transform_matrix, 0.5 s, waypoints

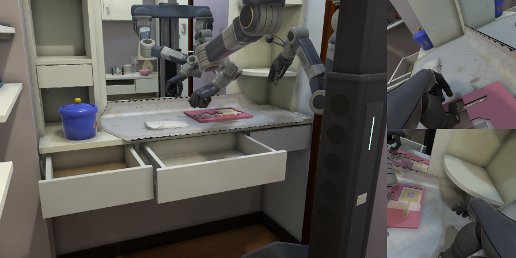R 411 -180 943, 13 18 -98, 85 -53 1, 96, tips 15 -12 123, 21 106 124, 4 106 125, -13 107 122, -28 104 102. L 604 98 809, 29 11 -95, -10 -98 -14, 5, tips 17 -33 106, 19 -61 108, 7 -44 73, -9 -40 65, -22 -40 58. Base. Camera -703 921 1143, 82 -50 -27, -52 -85 0
right matrix: 0.513 0.849 0.127 0.411 0.830 -0.528 0.179 -0.180 0.219 0.013 -0.976 0.943; gripper: 0.096; thumb: 0.015 -0.012 0.123; index: 0.021 0.106 0.124; middle: 0.004 0.106 0.125; ring: -0.013 0.107 0.122; little: -0.028 0.104 0.102
left matrix: 0.953 -0.103 0.286 0.604 -0.139 -0.985 0.106 0.098 0.271 -0.141 -0.952 0.809; gripper: 0.005; thumb: 0.017 -0.033 0.106; index: 0.019 -0.061 0.108; middle: 0.007 -0.044 0.073; ring: -0.009 -0.040 0.065; little: -0.022 -0.040 0.058
base: 0.000 0.000 0.000

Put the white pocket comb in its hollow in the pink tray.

right matrix: 0.513 0.849 0.127 0.410 0.830 -0.528 0.179 -0.180 0.218 0.013 -0.976 0.944
left matrix: 0.953 -0.104 0.285 0.602 -0.139 -0.984 0.107 0.102 0.270 -0.142 -0.952 0.821; gripper: 0.014; thumb: 0.017 -0.025 0.106; index: 0.016 -0.070 0.108; middle: 0.006 -0.044 0.075; ring: -0.010 -0.040 0.065; little: -0.021 -0.039 0.060
